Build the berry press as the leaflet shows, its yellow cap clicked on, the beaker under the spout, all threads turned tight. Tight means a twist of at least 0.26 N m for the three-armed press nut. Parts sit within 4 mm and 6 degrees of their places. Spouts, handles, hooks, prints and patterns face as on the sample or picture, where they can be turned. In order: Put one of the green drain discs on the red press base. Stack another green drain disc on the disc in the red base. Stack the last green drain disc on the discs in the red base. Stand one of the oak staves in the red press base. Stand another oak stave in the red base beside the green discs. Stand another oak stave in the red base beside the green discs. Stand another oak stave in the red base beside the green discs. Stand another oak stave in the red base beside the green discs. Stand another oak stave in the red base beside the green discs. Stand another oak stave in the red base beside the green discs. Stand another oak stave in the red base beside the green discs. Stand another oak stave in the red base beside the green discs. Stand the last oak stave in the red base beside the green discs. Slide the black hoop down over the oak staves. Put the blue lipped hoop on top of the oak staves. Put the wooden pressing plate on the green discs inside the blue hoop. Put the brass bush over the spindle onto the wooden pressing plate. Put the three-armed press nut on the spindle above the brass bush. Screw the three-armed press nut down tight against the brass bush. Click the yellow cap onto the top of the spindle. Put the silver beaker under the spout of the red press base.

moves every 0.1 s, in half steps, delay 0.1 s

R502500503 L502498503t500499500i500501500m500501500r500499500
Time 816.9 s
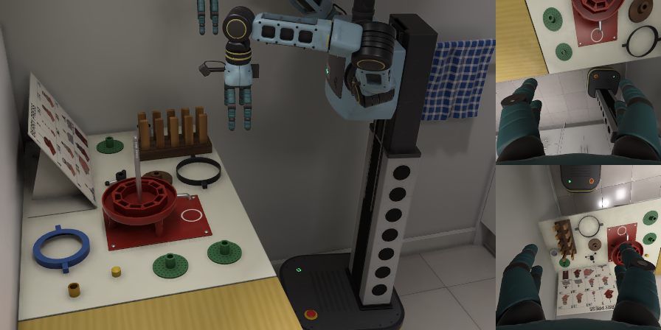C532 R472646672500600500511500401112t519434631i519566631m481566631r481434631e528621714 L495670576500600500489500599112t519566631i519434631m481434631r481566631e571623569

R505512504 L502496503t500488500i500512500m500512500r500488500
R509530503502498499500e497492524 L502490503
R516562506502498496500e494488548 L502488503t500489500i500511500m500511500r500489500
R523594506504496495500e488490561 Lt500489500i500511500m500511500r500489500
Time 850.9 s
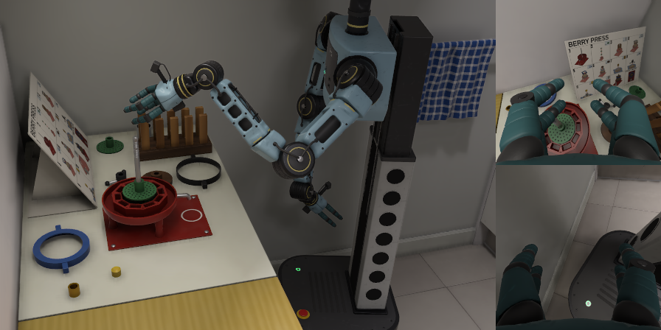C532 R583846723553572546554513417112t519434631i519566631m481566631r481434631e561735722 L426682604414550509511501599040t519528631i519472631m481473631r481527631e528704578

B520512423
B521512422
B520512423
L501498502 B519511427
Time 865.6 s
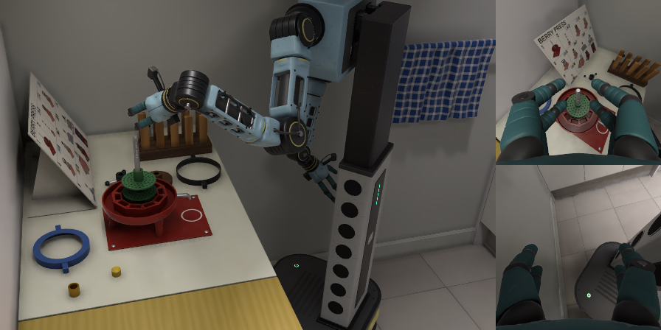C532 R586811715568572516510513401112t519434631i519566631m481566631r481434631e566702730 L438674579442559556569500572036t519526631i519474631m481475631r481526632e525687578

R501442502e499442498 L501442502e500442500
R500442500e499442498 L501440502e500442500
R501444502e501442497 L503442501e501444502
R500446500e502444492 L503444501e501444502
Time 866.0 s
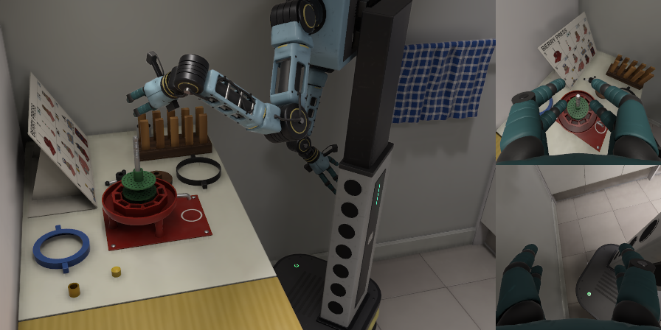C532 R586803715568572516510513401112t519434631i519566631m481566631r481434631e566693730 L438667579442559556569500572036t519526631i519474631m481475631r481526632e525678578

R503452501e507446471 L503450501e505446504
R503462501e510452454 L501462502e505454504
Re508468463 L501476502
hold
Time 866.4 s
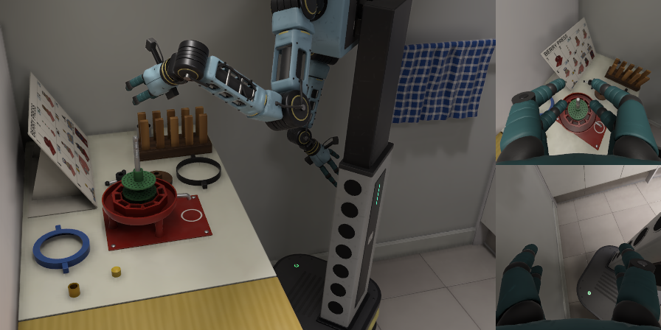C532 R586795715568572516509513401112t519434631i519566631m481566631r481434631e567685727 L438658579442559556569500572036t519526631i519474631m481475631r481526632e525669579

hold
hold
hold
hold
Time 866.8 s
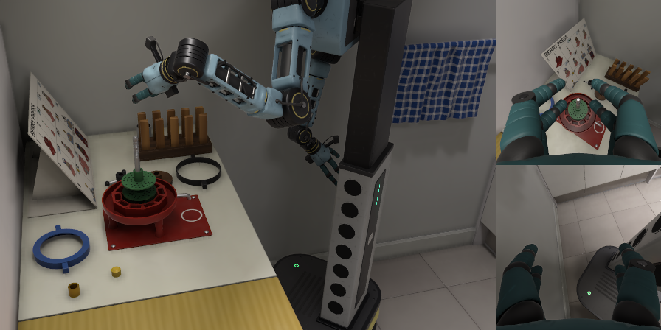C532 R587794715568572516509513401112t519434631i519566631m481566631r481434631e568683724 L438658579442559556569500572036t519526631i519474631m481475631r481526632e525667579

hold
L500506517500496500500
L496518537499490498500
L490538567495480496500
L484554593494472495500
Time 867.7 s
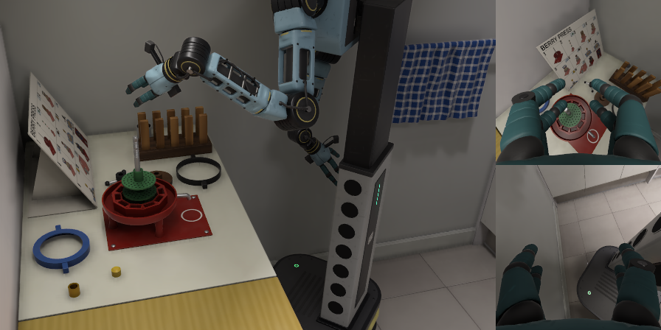C532 R587794715568572516510513401112t519434631i519566631m481566631r481434631e568683724 L435667593436563544557500582036t519526631i519474631m481475631r481526632e532674588

L477568622496464491500
L477570622496464491500
L477570622496464491500
L480570623496464491500
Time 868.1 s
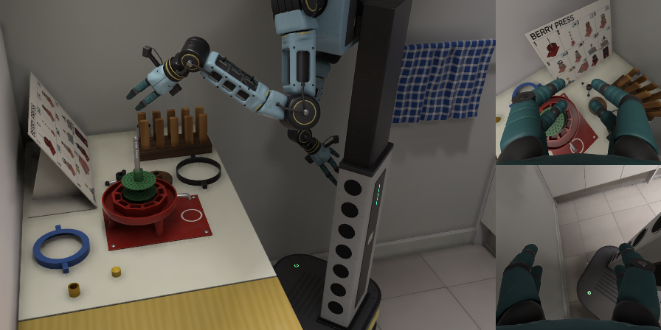C532 R587794715568572516509513401112t519434631i519566631m481566631r481434631e568683724 L431678611433568529540500592036t519526631i519474631m481475631r481526632e534679597

L480568623499464491500
L479568621499464491500
L477568622498464489500
L476570621498464489500
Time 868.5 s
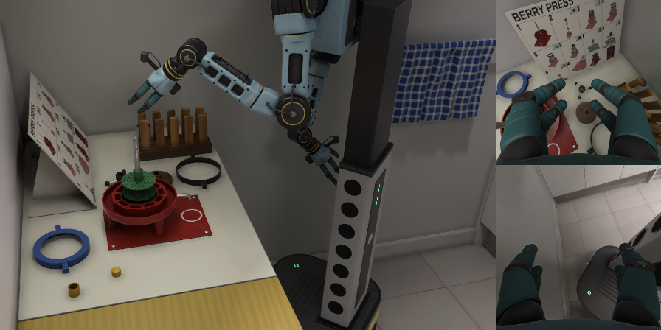C532 R586794715568572516510513401112t519434631i519566631m481566631r481434631e567683724 L427690630432572515521500598036t519526631i519474631m481475631r481526632e532683610

L477570620498464489500
L477570620500464490500
L480568620500464490500
L479568618500466490500e457484600
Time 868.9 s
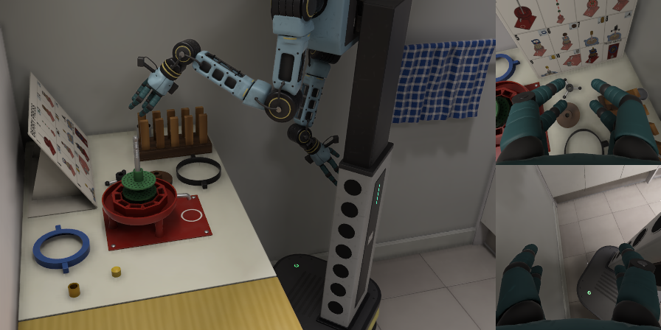C532 R586794715568572516510513401112t519434631i519566631m481566631r481434631e567683724 L422703650436577499498500600036t519526631i519474631m481475631r481526632e526685627

L480566613500466490500e453478590
L481560603502470492500e445476572
L488548581502476492500e448480548
L492534556501484494500e458484527
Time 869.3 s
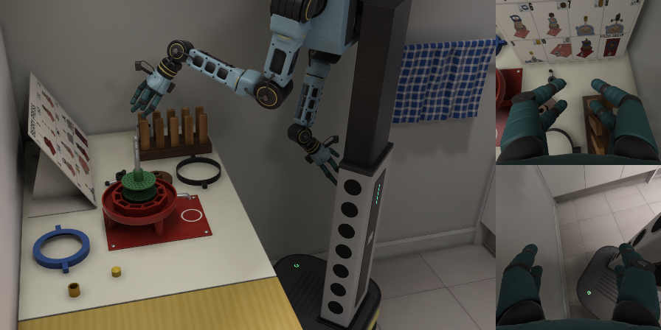C532 R587794715568572516509513401112t519434631i519566631m481566631r481434631e568682724 L419714668441580487479500598036t519526631i519474631m481475631r481526632e519682642

L497520531501490497500e473490511
hold
hold
hold
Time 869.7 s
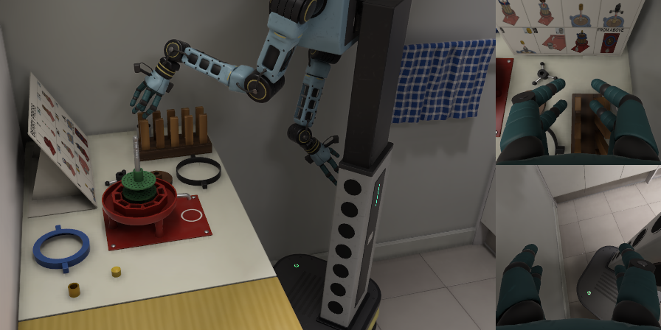C532 R587794715568572516509513401112t519434631i519566631m481566631r481434631e568682724 L418719675444581483472501596036t519526631i519474631m481475631r481526632e514680645

hold
hold
hold
L501498497
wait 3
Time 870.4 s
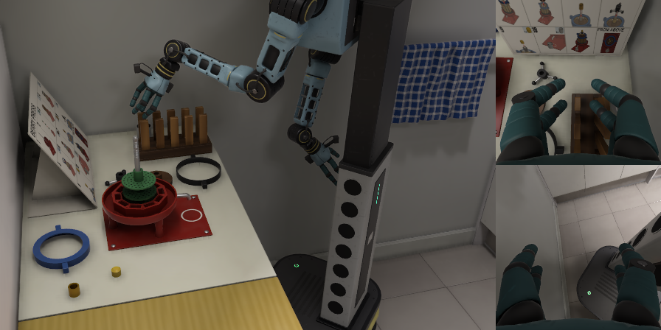C532 R587794715568572516509513401112t519434631i519566631m481566631r481434631e568682723 L418719675445581483472501596036t519526631i519474631m481475631r481526632e514680645

L502510499t500494500i500505500m500506500r500494500
L502520499502500499500
L502532499t500494500i500505500r500494500
L502538499t500497499i500504499m500504499r500495499
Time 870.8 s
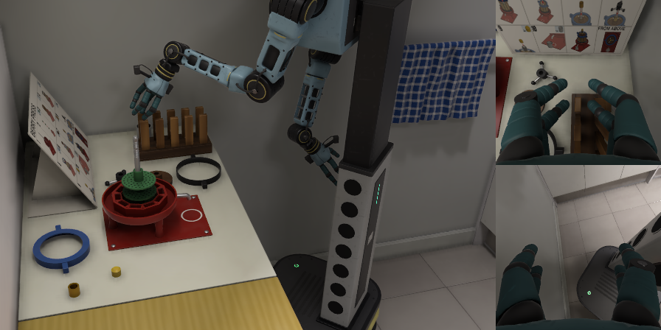C532 R587794715568572516510513401112t519434631i519566631m481566631r481434631e568682723 L418721675445582483472501596027t519521631i519478631m481479631r481521632e514680645

L502536499t500491497i500513496m500513496r500487496
L502530499t500499500i500502500m500501500r500499500
Lt500502501
hold
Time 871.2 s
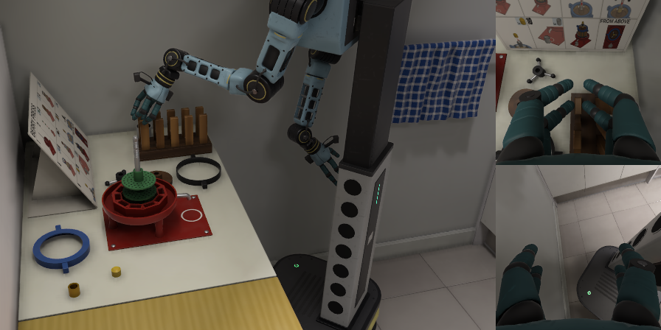C532 R586794715568572516510513401112t519434631i519566631m481566631r481434631e568682723 L418726675445582484472500596015t519516630i519484630m481486630r481515630e514680645

hold
L503500501
Lr500501500
hold
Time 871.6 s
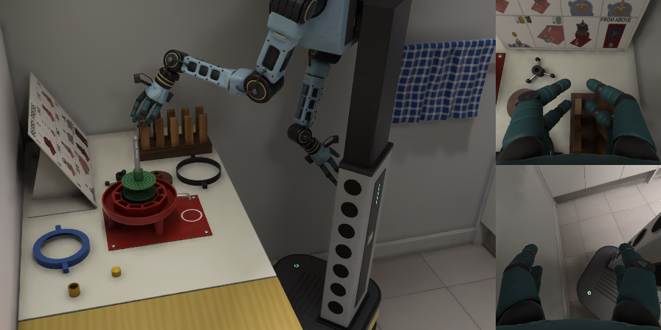C532 R587794715568572516509513401112t519434631i519566631m481566631r481434631e568682723 L418727675445582484472500596021t519519631i519481631m481482631r481518631e514680645

Lt500493500i500506500m500508500r500493500
Lm500516495r500484495
Lm500516495r500484495
Lm500516493r500484493
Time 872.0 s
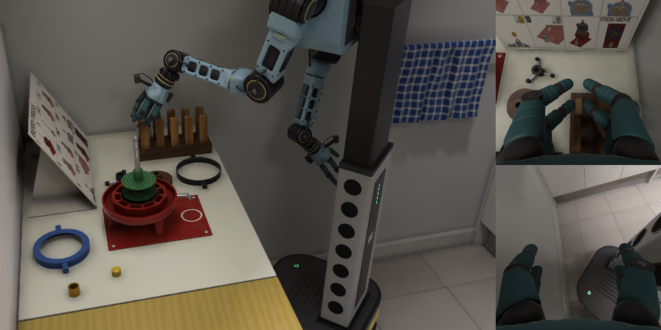C532 R587794715568572516510513401112t519434631i519566631m481566631r481434631e568682723 L418727675445582484472500596011t519513631i519486631m481488630r481512631e514680645

Lm500517492r500483492
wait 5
L502480499
L502460499
L502432499
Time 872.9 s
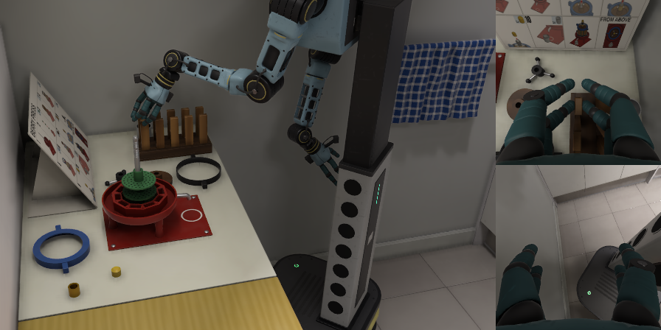C532 R587794715568572516509513401112t519434631i519566631m481566631r481434631e568682723 L418727675445582484472500596009t519512631i519487631m481489630r481512630e514680645

L501412497
L497396485
L489394466500502500500e481498494
L477418434500506500500
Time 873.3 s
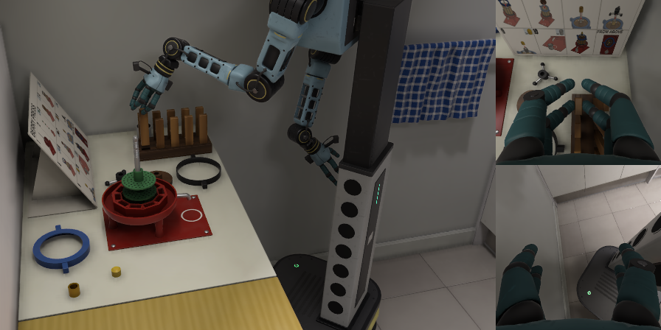C532 R587794715568572516509513401112t519434631i519566631m481566631r481434631e568682723 L417717675445582484472500596009t519512631i519487631m481489630r481512630e514680646

L465448403502508499500
L457472380502510499500
L454480369500510500500
L460474367501510502500e477504431
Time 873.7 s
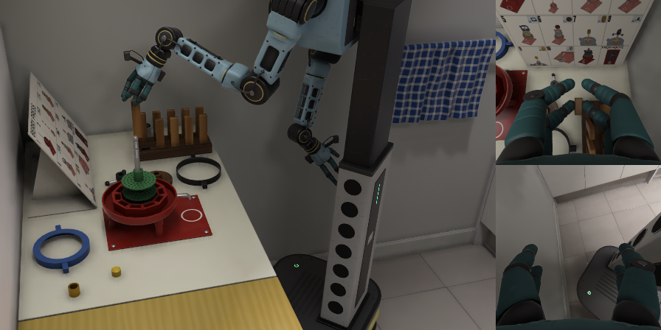C532 R587794715568572516510513401112t519434631i519566631m481566631r481434631e568683724 L413705665445582486475499597009t519512631i519487631m481489630r481512630e510681641

L471464369501510502500
L480450371501510502500
L488440373498510501500
L494434374498510501500
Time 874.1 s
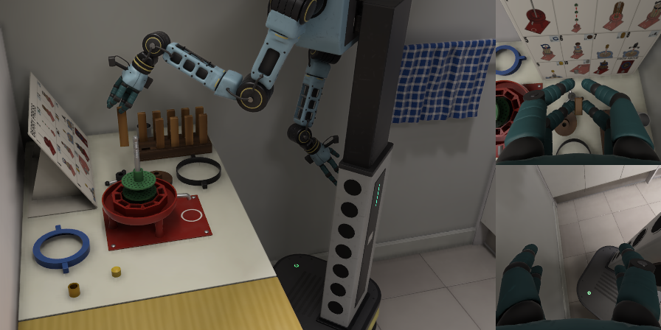C532 R586794715568572516510513401112t519434631i519566631m481566631r481434631e568682724 L407701645444582490481498598008t519512631i519487631m481489630r481512630e507681630

L498432376500510500500
L508432376500510500500e482490435
L519432378501510502500
L527432380501510502500
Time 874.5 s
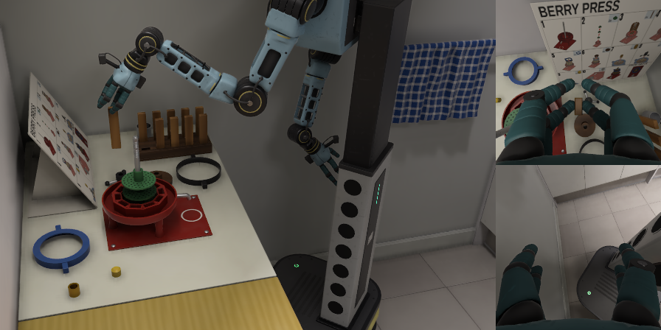C532 R586794715568572516509513401112t519434631i519566631m481566631r481434631e568682724 L405691625444582494486498599008t519512631i519487631m481489630r481512630e504680621

L533432381500510500500
L537432380500510500500
L541432383500510500500
L548434385500510500500
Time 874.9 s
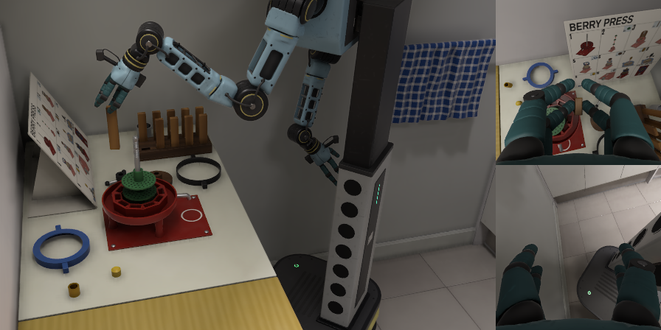C532 R586794715568572516510513401112t519434631i519566631m481566631r481434631e568682724 L408681606443582497492497600008t519512631i519487631m481489630r481512630e503678612

L556438387500510500500
L563460390500510500500
L568490393500510500500
L566530404500508500500
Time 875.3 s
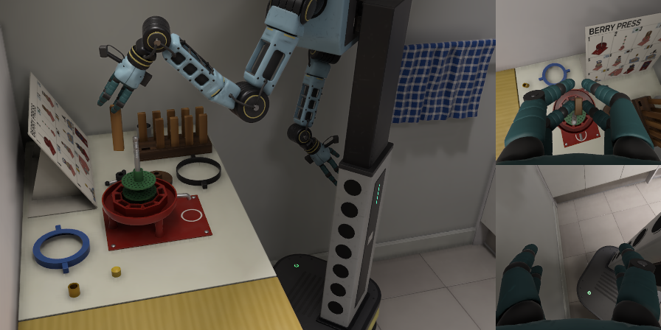C532 R586794715568572516509513401112t519434631i519566631m481566631r481434631e568682724 L416670585443582502498497600008t519512631i519487631m481489630r481512630e502676603

L560566421500506500500
L542598447e565524507
L525618473
L512626489
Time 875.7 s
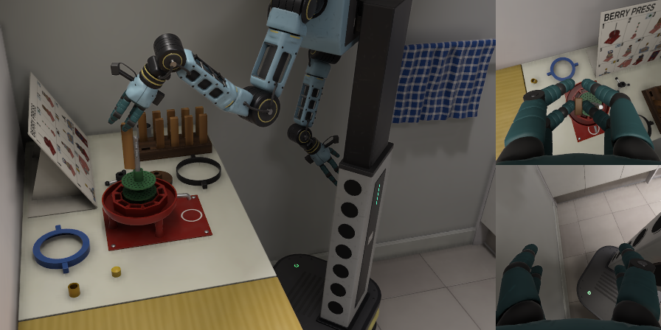C532 R586794715568572516509513401112t519434631i519566631m481566631r481434631e568682724 L425678572443582505503496600008t519512631i519487631m481489630r481512630e509678601

L508620497
L506596501
L506568501
L504538502
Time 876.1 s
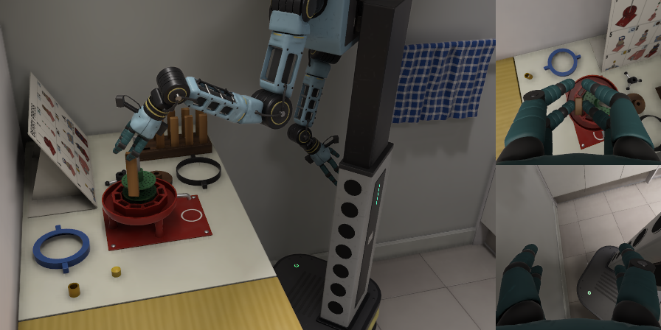C532 R586794715568572516509513401112t519434631i519566631m481566631r481434631e568682724 L426697570443582505503496600008t519512631i519487631m481489630r481512630e517681605

hold
hold
hold
L503500501500502500500
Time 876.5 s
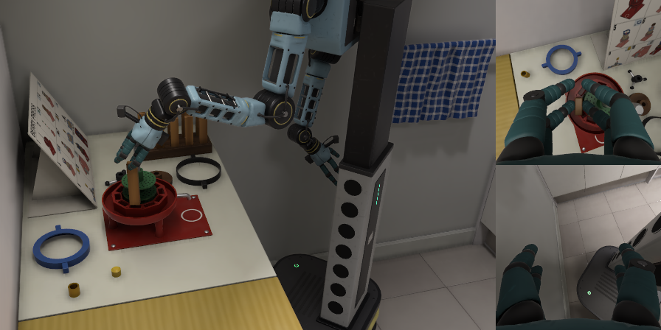C532 R586794715568572516510513401112t519434631i519566631m481566631r481434631e568682724 L426702570443582504503497600008t519512631i519487631m481489630r481512630e519682607

hold
L503498501
L503498501500500500500
hold
hold
L504496502
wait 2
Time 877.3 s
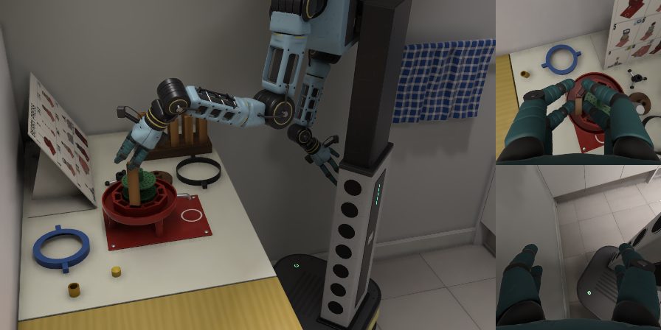C532 R586794715568572516510513401112t519434631i519566631m481566631r481434631e568682724 L426702570443582505503497600008t519512631i519487631m481489630r481512630e519682607

L502498503
hold
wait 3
L503508501
L503518501
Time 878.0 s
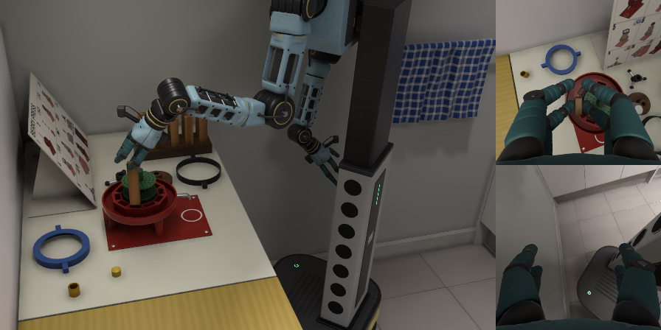C532 R586794715568572516510513401112t519434631i519566631m481566631r481434631e568682724 L426702570443582505503497600008t519512631i519487631m481489630r481512630e519682607

L501530502
L501536502
L502536503
L504532502
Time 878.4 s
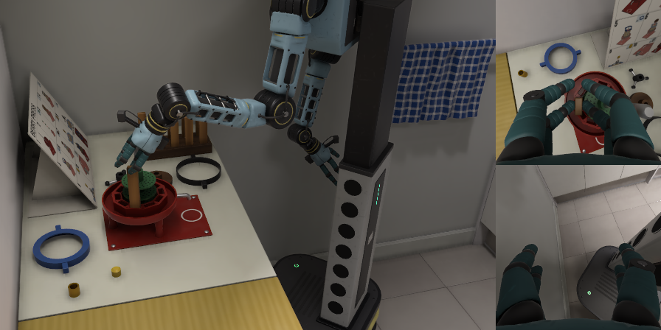C532 R586794715568572516510513401112t519434631i519566631m481566631r481434631e568682724 L426706570443582505503496600008t519512631i519487631m481489630r481512630e519682608

L504522502
hold
L503504501
hold
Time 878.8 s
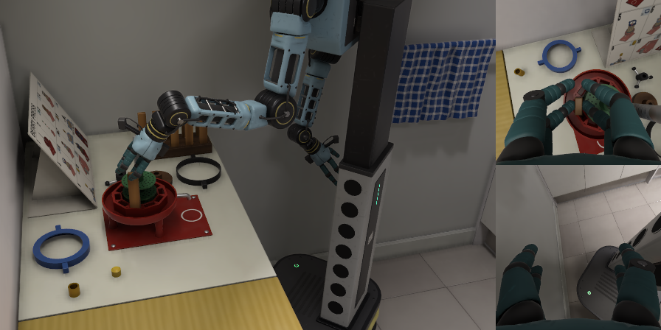C532 R586794715568572516510513401112t519434631i519566631m481566631r481434631e568682724 L426710571443582505503496600008t519512631i519487631m481489630r481512630e520683609

hold
Lm500513494r500487494
L503496501m500504498r500496498
L503482498t500501500i500499500m500499500r500501500
L501460494t500504500i500496500m500497500r500503500
L502428492t500506500i500494500m500495500r500505500
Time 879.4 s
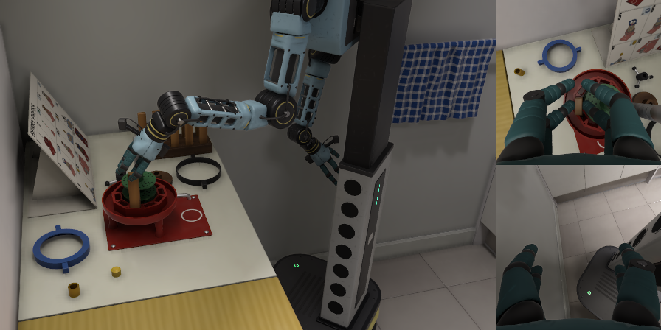C532 R586794715568572516510513401112t519434631i519566631m481566631r481434631e568682724 L426710570443582505503496600009t519512631i519487631m481488630r481513630e520683609

L503402493t500506500m500494500r500506500
L503386515500498500500r500504500
L503384544500496500500
L501400577500494500500
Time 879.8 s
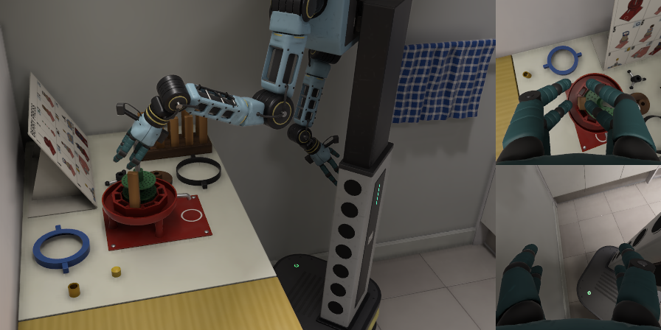C532 R586794715568572516510513401112t519434631i519566631m481566631r481434631e568682724 L426697570443582505503497600020t519519631i519482631m481482631r481518631e517681606

L504424601500492500500
L504456623500490500500
L505482635500490500500e517516556
L505512639500490500500e531518563
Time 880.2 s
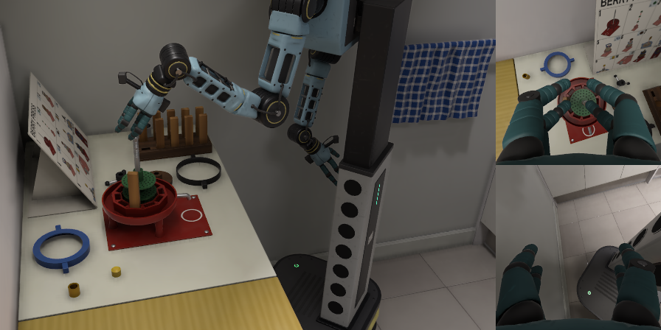C532 R586794715568572516510513401112t519434631i519566631m481566631r481434631e568682724 L426685580443582502500497600022t519519631i519481631m481481631r481519631e515682609

L504532638501490502500e541516567
L505546635501490502500e546514571
L505550635500490500500e546508571
L505552635500490500500e543504570
